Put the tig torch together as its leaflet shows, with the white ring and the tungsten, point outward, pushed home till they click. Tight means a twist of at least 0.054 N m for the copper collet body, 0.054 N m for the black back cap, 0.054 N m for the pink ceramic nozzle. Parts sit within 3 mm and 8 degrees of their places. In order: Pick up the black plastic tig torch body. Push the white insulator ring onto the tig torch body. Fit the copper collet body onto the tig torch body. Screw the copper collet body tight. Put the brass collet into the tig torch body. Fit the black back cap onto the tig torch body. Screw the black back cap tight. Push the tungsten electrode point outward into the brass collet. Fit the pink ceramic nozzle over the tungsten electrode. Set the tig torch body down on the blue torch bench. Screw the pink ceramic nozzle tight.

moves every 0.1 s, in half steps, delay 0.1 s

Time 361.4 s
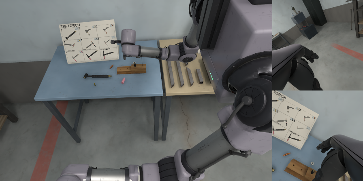C551 R470674470485598508501492600096t515488623i526605624m505606625r484606622l460602603e555654436 L425678245485599499529505596096t515512623i526395624m505394625r484394622l460398603e518649285

hold
Rm500498500
Rm500481499r501490501l500498501
Rm500456485r504458494l505476507
Rm500445462r505437467l511447495
Ri500499500m500459456r503449447l512440467
Rm500482469r501478457l507462454
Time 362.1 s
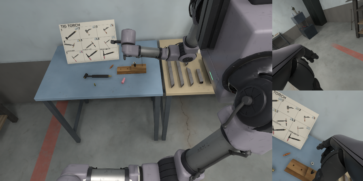C551 R470674470485598508501492600076t515488623i526605624m505553599r489550603l469561606e555654436 L425678245485599499529505596096t515512623i526395624m505394625r484394622l460398603e518649285

Rr500496479l502490466
Ri500501500m500499494r500499493l499501485
Ri500499501m500500495r500500495l500501494
R498504496498496499500t500503501i499492501l500500496 L503502485494504498500t500497501i500503501m500504500r500504500l501503501
R494508494495490497500t500507501i499488501 L508504462482512495500t500493501i499507501m500507500r501507500l501505503
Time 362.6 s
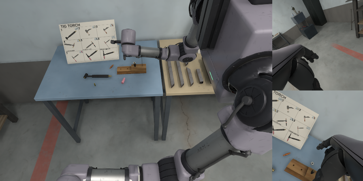C551 R470675470485599508501492600071t515488623i526604625m505543575r489540567l473538561e555654436 L425678244485599499529506595096t515512623i526395624m505394625r484394622l460398603e518649285

R494512491493488496500t500510501i499488500 L517504442469520492500t500490501i499510501m500510500r501510500l502507503
R492512490495486497500t500511500i499490495 L520504429463526490500t500489500i499510500m500511500r501510500l501506503
R492514487493482496500t500510498i499490491 L522502419455532485500t500490500i499510500m500511500r501511500l501505502
R491516485492480494500t500510493i499490487 L524498413448536480500t500490500i499510500m500511500r501511500l501506502
R489518481490476493500t500511489i499491489 L524496420445540478500t500489500i499510500m500511500r501511500l502508502
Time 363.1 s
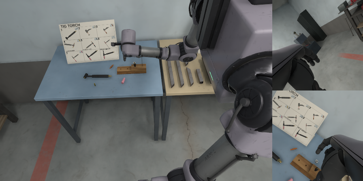C551 R468678467488599500486499599045t515503623i524583619m505544574r489540566l473538560e556654436 L430678225492594468553531579072t515497624i524410626m505410625r485409622l462407608e526650276

R486524474487468491500t500510486i499491493 L523494424444542475500t500489500i499510500m500511500r501510500l502509501
R482528466486460493500t500510490i499491497 L522494433445544471500t500489500i499511500m500511500r501510500l502510501
R480530461482454495500t500510495i500497499 L519496443446544469500t500496500i500502500m500501500r500505500l502508500
R482530455481450497500t500504499i500497500 L515500452450546470500t501482497i499509498m500505499r500505500l502508500
R483526453482450498500t500504500i500498500 L515506462455548470500t500501500i500503500m500502500r500502500l500502500
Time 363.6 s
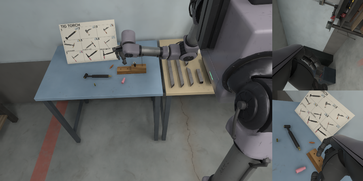C551 R464686457498599483453514587023t515520609i523572610m505544574r489540566l473538560e557653437 L436676204492568427586541529046t515483624i523423626m505422625r487423622l465422609e539650263

R484524448483448501500t500501499i500497499 L515512469458552470500t499500500m500504500r500503500l501503500
R485522447482446505500t501510497i499490496m500500498r500500498l500500498 L516522479462556467500t500496500i500503500
R486518445480446508500t500501500i500500501m500500501r500500499l500499500 L520534492469560467500t501478495i499511498m500505499
R487512443481448511500t500504499i500496499m500500499l500500499 L528542502479562467500t500498500i500501500m500501500
R487508443483450515500t499497501i500505502m500500501r500500501l500500501 L538550511489566466500t500508501i500496500e551456438
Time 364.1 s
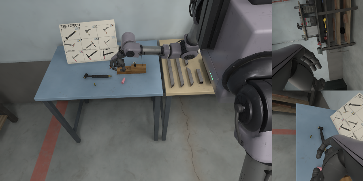C551 R460691442508595469416523550014t516525607i523566609m505543574r489540565l473537559e558653439 L439681199466545417594513468021t516467622i522433624m505428625r487426622l466426609e553645248

R490504443482450519500t500498501 L552556520500566464500i501493501
R491500441482452524500 L568558524504566462500
R488494442481454528500 L582556525501566458500
R487488443484456532500 L592550520497564457500
R489482445483460537500 L600544511494562458500
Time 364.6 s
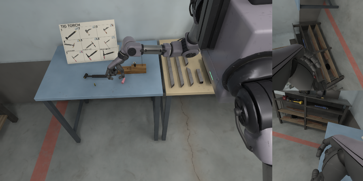C551 R456691426505590457400507504018t516523608i523569610m505544574r489540566l473538559e560652442 L456697206440559445556481419038t515479624i523427625m505427625r487427622l466426609e565632233

R489476447482464541500 L608538507491562456500
R489472452483470544500 L613532500488560456500
R485466454484474547500 L619526490488562456500
R485462461485480548500 L621520484490560457500
R484460470485490548500 L620510478490560457500
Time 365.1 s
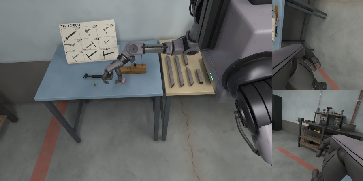C551 R452684411484582444409466476018t516523609i523569610m505544574r489540566l473538559e562650445 L487706206444578473490461408038t515479624i523427625m505427625r487427622l466426609e571618223

R481458478486496546500 L621502472491560456500
R481462485490502541500 L621492465494556455500
R483466493494506534500 L612484464497552457500
R486472500496510528500 L608478463500548460500
R488478504496510524500 L598472464502542461500
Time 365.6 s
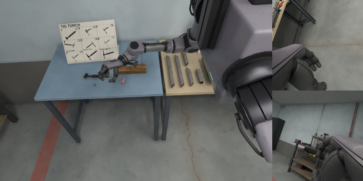C551 R446673407456565439429433479018t516523609i523569610m505544574r489540566l473538559e563648448 L521706199469595492431472433038t515479624i523427625m505427625r487427622l466426609e571605216

R491484503496508517500 L580470469503534463500
R492488504498508511500 L563472474503526471500
R495492504500506507500 L549474480504520476500
R496494502500504507500 L543476483503516478500
R496496502499504504500 L527484489500510486500
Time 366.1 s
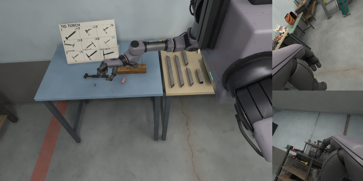C551 R443669408443558441437424485018t516523609i523569610m505544574r489540566l473538559e564648449 L541698191495600500411496455038t515479624i523427625m505427625r487427622l466426609e568598213

R499498502 L511492495
L503498499501502498500
hold
hold
B500500499
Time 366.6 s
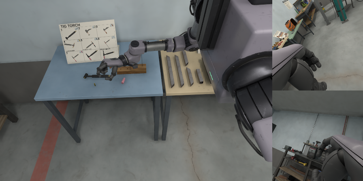C551 R443668408442557442438423486018t516523609i523569610m505544574r489540566l473538559e564647449 L543697190500600500409500458038t515479624i523427625m505427625r487427622l466426609e568597213

B501500495
L500500500 B502501489
B503501483
B504501478
B505501473
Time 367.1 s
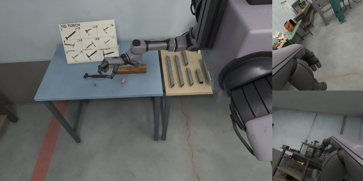C551 R444668413440557444437423489018t516523609i523569610m505544574r489540566l473538559e567647449 L536697191500600500407500462038t515479624i523427625m505427625r487427622l466426609e563596213

B505502469
B506502463
B507502459
B508502454
B509503450
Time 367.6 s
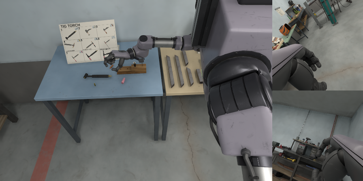C551 R451668429433557453436423498018t516523609i523569610m505544574r489540566l473538559e576647448 L511697196500600500403500475038t515479624i523427625m505427625r487427622l466426609e542597214

B510503445
B510503440
B511503436
B512503433
B512503431
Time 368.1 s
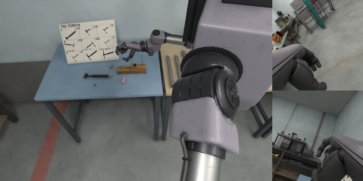C551 R465668452424557470437423512018t516523609i523569610m505544574r489540566l473538559e592647442 L472697212500600500400500498038t515479624i523427625m505427625r487427622l466426609e507597221

B512503428
B513503424
B513504423
B514504422
B514504419
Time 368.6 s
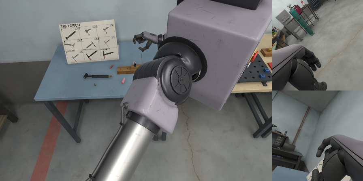C551 R491668475418557492443423529018t516523609i523569610m505544574r489540566l473538559e609647431 L429697243500600500403500526038t515479624i523427625m505427625r487427622l466426609e466597242

B514503418
B515503415
B515504414
B515504416
B515504416
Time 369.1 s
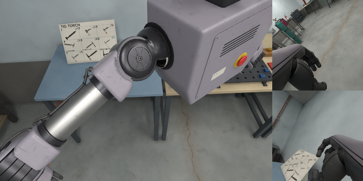C551 R526668492420557519455423546018t516523609i523569610m505544574r489540566l473538559e624647412 L394697292500600500417500555038t515479624i523427625m505427625r487427622l466426609e429597279

B515504415
B514504417
B514503419
B514503418
B514504421
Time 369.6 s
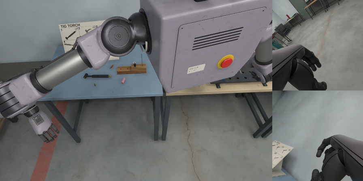C551 R565668497430557543472423558018t516523609i523569610m505544574r489540566l473538559e633647390 L376697349500600500439500579038t515479624i523427625m505427625r487427622l466426609e405597325

B513504424
B513503427
B513503428
B512503429
B511503433
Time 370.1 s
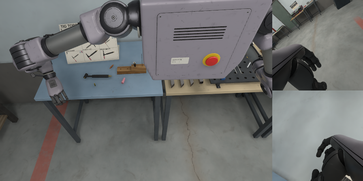C551 R599668490445557561490423563018t516523609i523569610m505544574r489540566l473538559e634647369 L376697402500600500464500593038t515479624i523427625m505427625r487427622l466426609e397597372

B511503437
B510503442
B509503446
B509503450
B508502454
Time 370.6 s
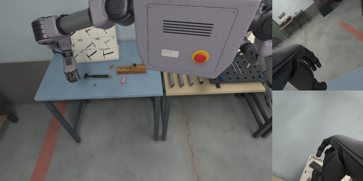C551 R625668478461557572505423564018t516523609i523569610m505544574r489540566l473538559e630647351 L387697443500600500486500599038t515479624i523427625m505427625r487427622l466426609e401597410

B507502460
B506502463
B505502469
B505501474
B504501478
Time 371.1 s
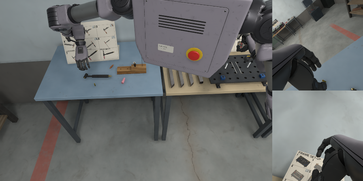C551 R638668468471557577514423562018t516523609i523569610m505544574r489540566l473538559e625647341 L398697467500600500500500600038t515479624i523427625m505427625r487427622l466426609e408597434

B503501484
B502501490
hold
hold
hold
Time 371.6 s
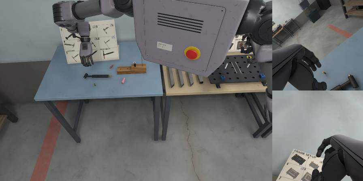C551 R642668465475557578516423562018t516523609i523569610m505544574r489540566l473538559e623647338 L402697475500600500504500600038t515479624i523427625m505427625r487427622l466426609e411597443

hold
hold
R500502500 L500502500
R500512500e500512500 L500512500e500512500
R500526500e500528500 L500526500e500526500
R500540500e500538500 L500540500e500540500
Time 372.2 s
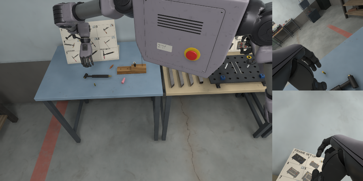C551 R642670465475557578516423562018t516523609i523569610m505544574r489540566l473538559e623648338 L402699474500600500504500600038t515479624i523427625m505427625r487427622l466426609e411598442

R500550500e499542502 L500550500e503556495
R500548500e499540502 L500548500e503554495
R500540500e500538500 L500540500e501542498
R500538500e501538498 L499538502e500540500
R500538500e501538498 L500538500e500538500
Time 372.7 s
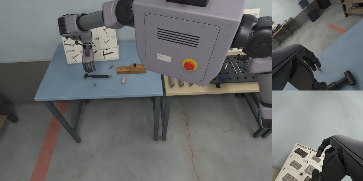C551 R642683465475557578516423562018t516523609i523569610m505544574r489540566l473538559e623659338 L402711474500600500504500600038t515479624i523427625m505427625r487427622l466426609e412611441

R500540500e500540500 L501540498e500540500
R500536500e501538498 L500536500e499536502
R500530500e502536497 L499530502e497524505
R500518500e502528497 L500518500e496510507
hold
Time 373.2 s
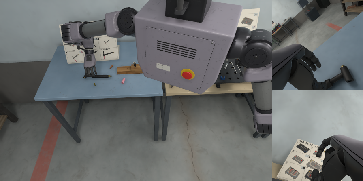C551 R642692465475557578516423562018t516523609i523569610m505544574r489540566l473538559e623670338 L402721474500600500504500600038t515479624i523427625m505427625r487427622l466426609e412621442

hold
hold
hold
L500502500
L502508504
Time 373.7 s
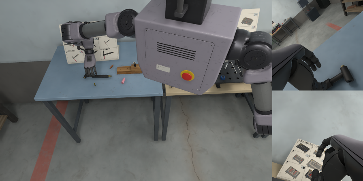C551 R642692465475557578516423562018t516523609i523569610m505544574r489540566l473538559e623671338 L402721474500600500504500600038t515479624i523427625m505427625r487427622l466426609e411620442

L506516506500502500500
L509526508
L511532509500502500500
L509530508
L504528505
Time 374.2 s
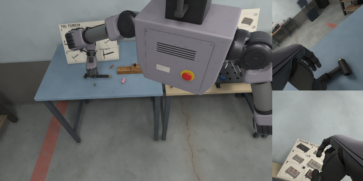C551 R642692465475557578516423562018t516523609i523569610m505544574r489540566l473538559e623671338 L404727476501600500506500600038t515479624i523427625m505427625r487427622l466426609e414630441

L502524501
L501518498
hold
L500502500
hold
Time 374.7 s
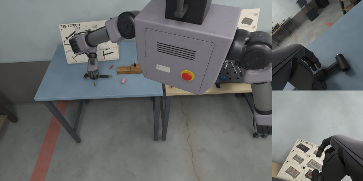C551 R642692465475557578516423562018t516523609i523569610m505544574r489540566l473538559e623671338 L405731476500600500506500600038t515479624i523427625m505427625r487427622l466426609e417636441

hold
L500502500
L500504500500502500500
L500504500
L500504500
L499506502
hold
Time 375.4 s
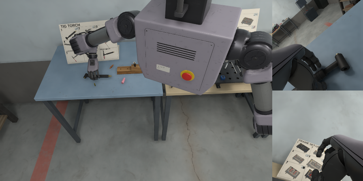C551 R642692465475557578516423562018t516523609i523569610m505544574r489540566l473538559e623671338 L405732476500600500507500600038t515479624i523427625m505427625r487427622l466426609e418637441

L500504500
L501500498
hold
hold
hold
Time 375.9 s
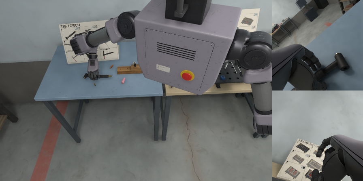C551 R642692465475557578516423562018t516523609i523569610m505544574r489540566l473538559e623671338 L405733477500600500507500600038t515479624i523426625m505427625r487427622l466426609e418637441

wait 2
L498500499t500497500i500504500m500503500r500504500l501504500
L498498499502502501500t500495500i500505500m500505500r500505500l501505500
Li500505500r500505500l501505500
Lt500497500i500505500m500505500r500505500l501505500
Lt500497500i500505500m500505500r500505500l501505500
Li500505500m500505500r500505500l501505500
